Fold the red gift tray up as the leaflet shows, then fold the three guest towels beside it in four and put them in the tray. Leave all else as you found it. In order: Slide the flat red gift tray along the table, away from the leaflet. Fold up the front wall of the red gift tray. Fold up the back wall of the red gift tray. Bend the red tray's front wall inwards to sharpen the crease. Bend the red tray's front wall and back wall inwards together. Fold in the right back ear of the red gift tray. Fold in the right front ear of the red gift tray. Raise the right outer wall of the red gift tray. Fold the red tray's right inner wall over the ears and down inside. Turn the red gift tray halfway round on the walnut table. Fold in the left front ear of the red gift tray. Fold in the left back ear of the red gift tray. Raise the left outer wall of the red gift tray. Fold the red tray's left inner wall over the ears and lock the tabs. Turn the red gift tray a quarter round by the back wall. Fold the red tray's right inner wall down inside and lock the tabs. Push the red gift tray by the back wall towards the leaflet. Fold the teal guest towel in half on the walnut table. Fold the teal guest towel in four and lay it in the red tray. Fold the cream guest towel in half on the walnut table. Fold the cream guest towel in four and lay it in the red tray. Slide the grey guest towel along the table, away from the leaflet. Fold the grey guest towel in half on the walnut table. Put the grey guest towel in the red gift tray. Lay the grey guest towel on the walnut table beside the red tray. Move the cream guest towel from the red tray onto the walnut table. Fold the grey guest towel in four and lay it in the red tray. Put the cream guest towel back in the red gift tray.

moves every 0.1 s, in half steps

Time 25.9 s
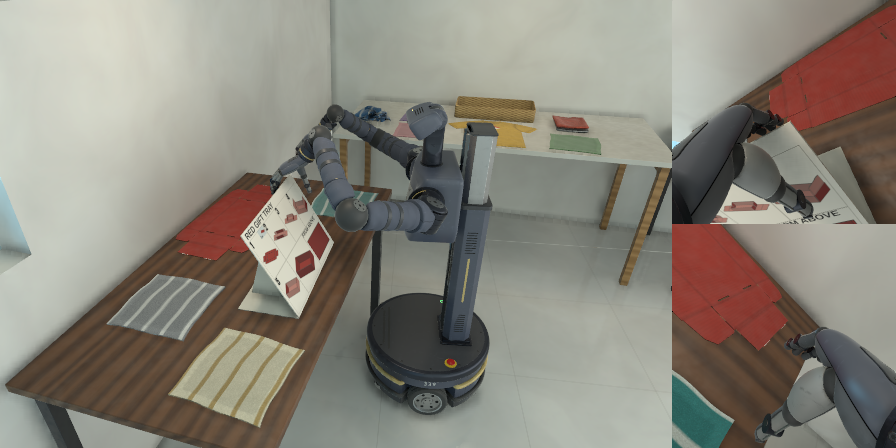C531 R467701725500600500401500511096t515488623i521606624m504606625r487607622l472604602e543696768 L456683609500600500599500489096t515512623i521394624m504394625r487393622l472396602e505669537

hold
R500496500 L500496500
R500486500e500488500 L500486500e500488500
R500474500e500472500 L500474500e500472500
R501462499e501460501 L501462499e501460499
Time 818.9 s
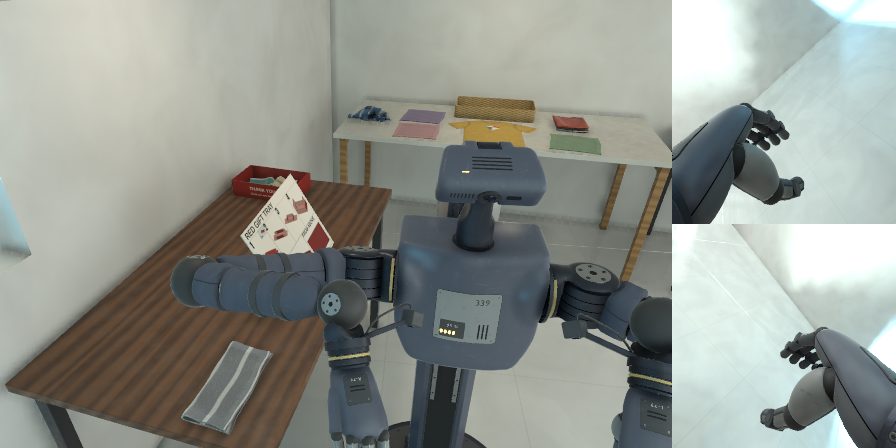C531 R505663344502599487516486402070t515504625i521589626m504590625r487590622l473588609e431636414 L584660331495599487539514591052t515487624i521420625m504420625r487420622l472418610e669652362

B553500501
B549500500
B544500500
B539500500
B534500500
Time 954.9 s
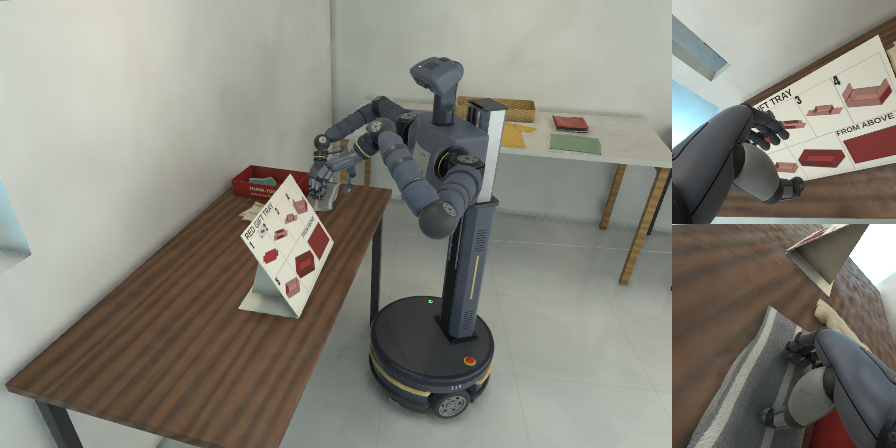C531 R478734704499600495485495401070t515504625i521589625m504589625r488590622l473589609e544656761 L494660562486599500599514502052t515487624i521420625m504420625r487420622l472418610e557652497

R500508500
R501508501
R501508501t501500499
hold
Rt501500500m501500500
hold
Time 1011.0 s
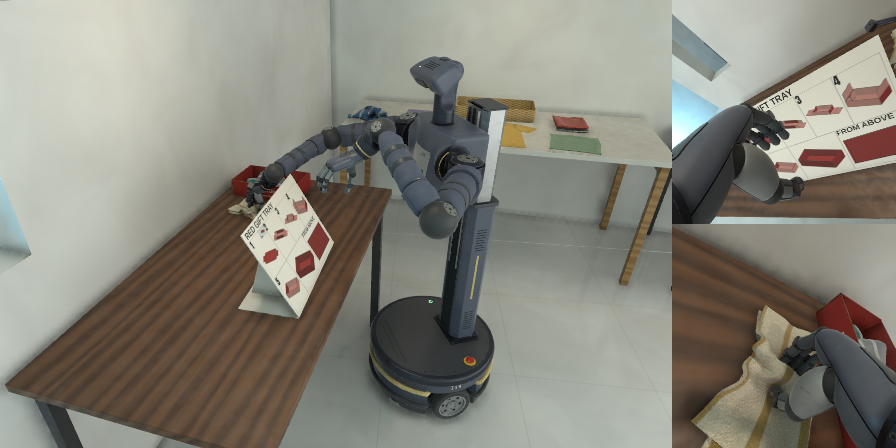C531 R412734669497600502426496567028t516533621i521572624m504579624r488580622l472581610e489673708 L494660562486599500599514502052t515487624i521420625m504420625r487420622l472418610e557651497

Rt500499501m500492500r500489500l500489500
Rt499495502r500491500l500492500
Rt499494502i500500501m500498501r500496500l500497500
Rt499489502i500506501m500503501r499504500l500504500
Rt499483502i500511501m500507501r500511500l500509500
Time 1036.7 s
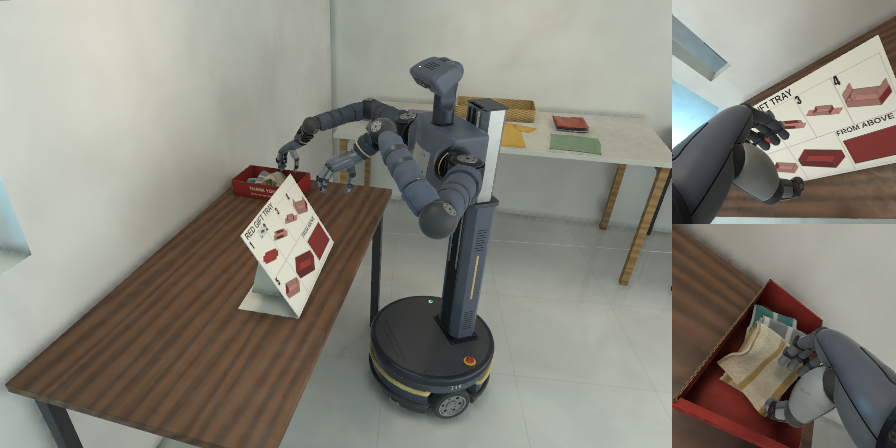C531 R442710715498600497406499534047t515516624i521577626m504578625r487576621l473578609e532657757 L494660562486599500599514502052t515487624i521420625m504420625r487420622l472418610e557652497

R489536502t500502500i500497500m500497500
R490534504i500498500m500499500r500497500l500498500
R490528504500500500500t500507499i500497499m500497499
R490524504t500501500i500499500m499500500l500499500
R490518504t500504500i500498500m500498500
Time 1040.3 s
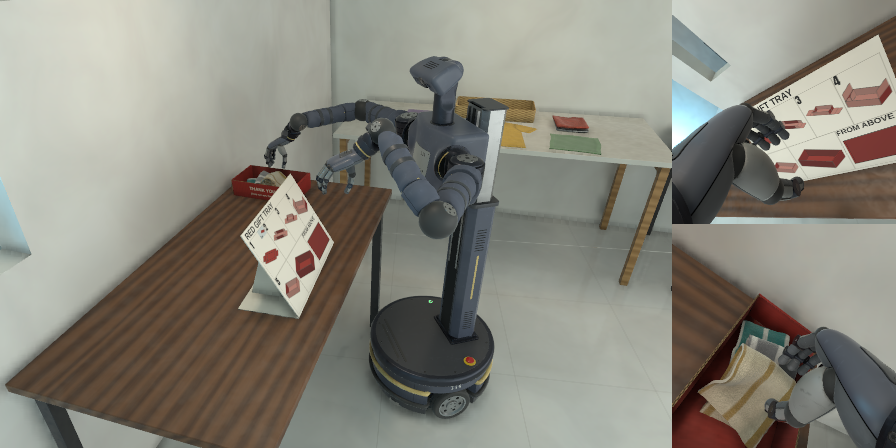C531 R430705719498600497406500534048t515515624i521579625m504579625r487579621l472582609e524657753 L494660562486599500599514502052t515487624i521420625m504420625r487420622l472418610e557651497

R520460498t500495500i500505500m500505500r500505500l500504500
R523466498i500503500m500503500r500503500
R524474499t500494500i500505500m500505500r500505500l500505500
R527480500501498501500t500497500i500503500m500503500r500503500l500503500
R533484500t500494500i500506500m500506500r500506500l500505499
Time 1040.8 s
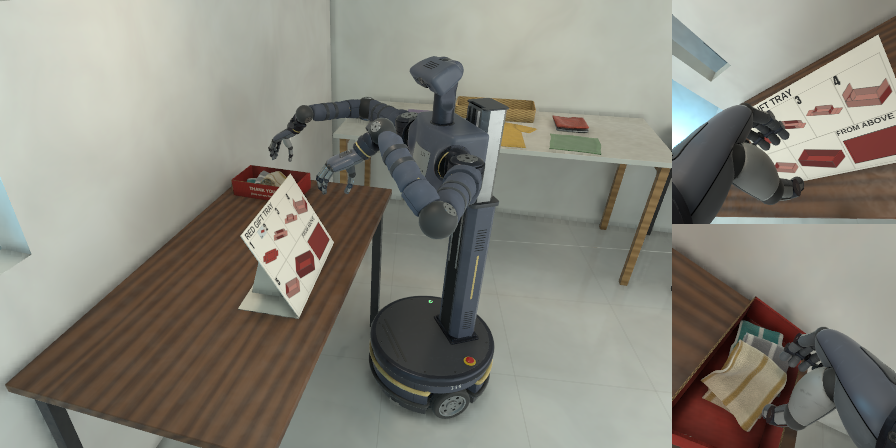C531 R436697719498600497406499533060t515509624i521585625m504585625r487585621l472588609e528656755 L494660562486599500599514502052t515487624i521420625m504420625r487420622l472418610e557651497

R535484500501498501500t500497500i500503500m500503500r500503500l500502500
R538484500501498501500t500494500i500506500m500506500r500506500l501503499
R542486502t500497500i500503500m500503500r500503500l500503499
R548488502503500500500t500493500i500506500m500506500r500506500l500506498
R552488503503498500500t500496500i500503500r500503500l500504499
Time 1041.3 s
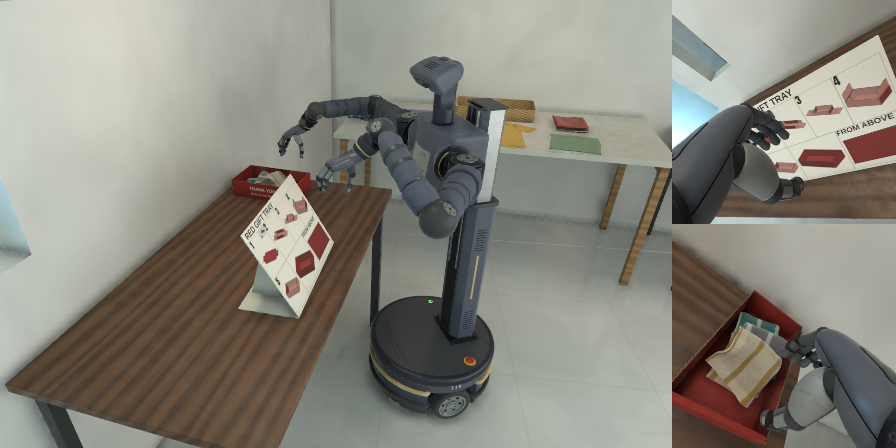C531 R448694719496600499405497532076t515501624i521592625m504592625r487593621l472595607e537654759 L494660562486599500599514502052t515487624i521420625m504420625r487420622l472418610e557651497

R555488503501498501500t500493500i500506500m500507500r500506500l500505498
R559490505501498501500t500496500m500504500
R562492505501498501500t500494500i500506500m500506500r500507500l500505498e555498515
R565492505501498501500e559502513
R571492505501498501500t501495500i500505500m500506500r500506500l500504498e566502510
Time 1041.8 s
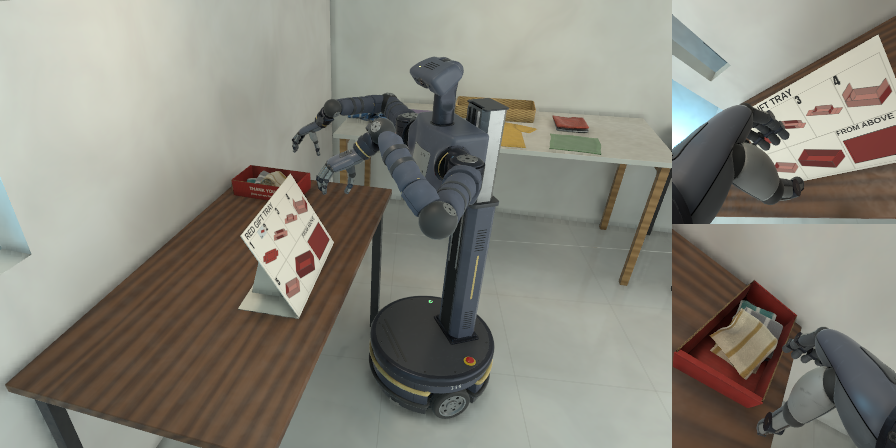C531 R464691721494600501405494530092t514493624i521600625m504600625r487601622l473599605e552653763 L494660562486599500599514502052t515487624i521420625m504420625r487420622l472418610e557652497

R573494506501498501500i500504500
R576498506t500495499i500505499m500505500r500505500l499505497
R573498506501498501500
R547500503
R517500501501500499500
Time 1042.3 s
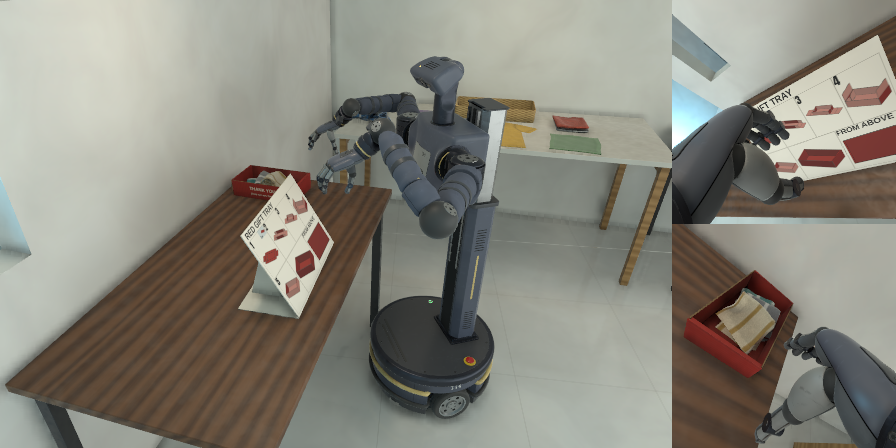C531 R481690722492600502405492529096t515488623i521606624m504606625r487607622l472602604e571653764 L494660562486599500599514502052t515487624i521420625m504420625r487420622l472418610e557651497

hold
hold
hold
hold
hold
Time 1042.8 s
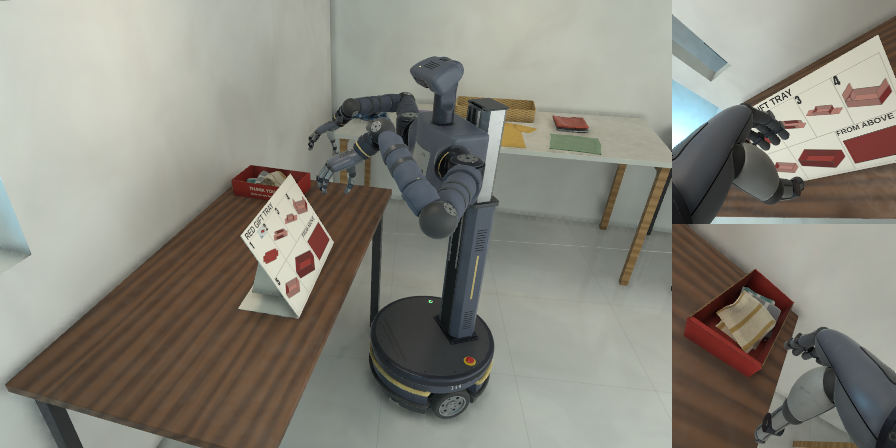C531 R480690722493600502405493529096t515488623i521606624m504606625r487607622l472602604e571653764 L494660562486599500599514502052t515487624i521420625m504420625r487420622l472418610e557651497

hold
hold
hold
hold
hold
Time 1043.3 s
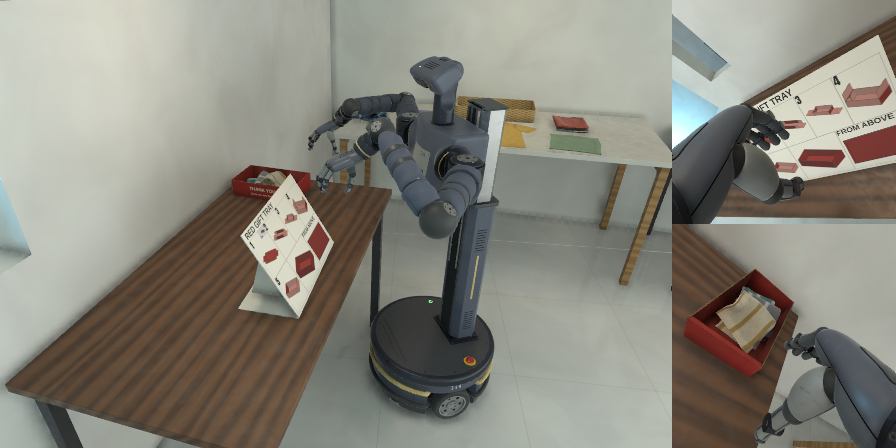C531 R480690722493600502405493529096t515488623i521606624m504606625r487607622l472602604e571653764 L494660562486599500599514502052t515487624i521420625m504420625r487420622l472418610e557651497

hold
hold
hold
hold
hold
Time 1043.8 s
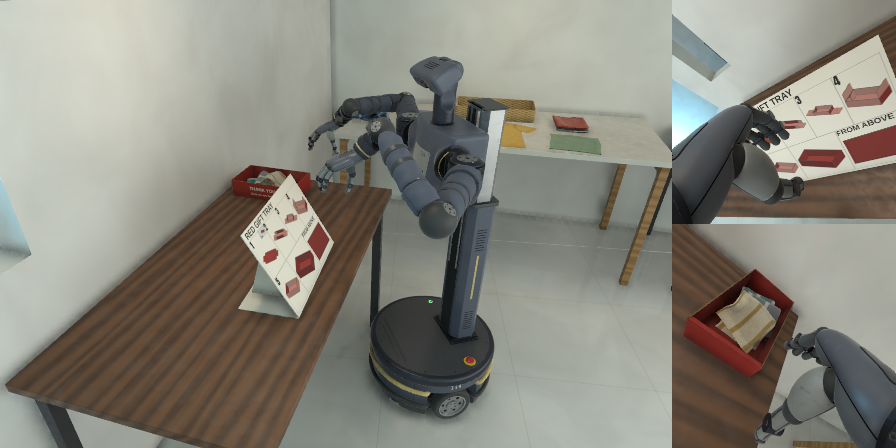C531 R480690722493600502405493529096t515488623i521606624m504606625r487607622l472602604e571653764 L494660562486599500599514502052t515487624i521420625m504420625r487420622l472418610e557651497

done
